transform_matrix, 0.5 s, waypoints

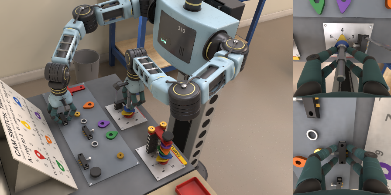R 552 -126 27, 0 1 -100, 100 -9 0, 21, tips 18 -19 131, 19 18 131, -19 18 131, -19 -18 131. L 297 -4 76, 1 1 -100, -10 -100 -1, 21, tips 18 18 132, 19 -20 132, -19 -14 130, -19 15 130. Camera 853 699 887, -50 -56 -65, -79 60 9
right matrix: 0.095 0.995 0.000 0.552 0.995 -0.095 0.005 -0.126 0.005 0.000 -1.000 0.027; gripper: 0.021; thumb: 0.018 -0.019 0.131; index: 0.019 0.018 0.131; middle: -0.019 0.018 0.131; ring: -0.019 -0.018 0.131
left matrix: 0.995 -0.096 0.008 0.297 -0.096 -0.995 0.010 -0.004 0.007 -0.011 -1.000 0.076; gripper: 0.021; thumb: 0.018 0.018 0.132; index: 0.019 -0.020 0.132; middle: -0.019 -0.014 0.130; ring: -0.019 0.015 0.130

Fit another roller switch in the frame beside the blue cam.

right matrix: 0.095 0.996 0.000 0.552 0.995 -0.095 0.005 -0.126 0.005 0.000 -1.000 0.027; gripper: 0.000; thumb: 0.018 -0.011 0.130; index: 0.019 0.009 0.129; middle: -0.019 0.008 0.129; ring: -0.019 -0.008 0.129
left matrix: 0.994 -0.109 0.005 0.302 -0.109 -0.994 0.010 0.002 0.004 -0.011 -1.000 0.155; gripper: 0.029; thumb: 0.018 0.022 0.132; index: 0.019 -0.023 0.132; middle: -0.019 -0.021 0.131; ring: -0.019 0.021 0.131
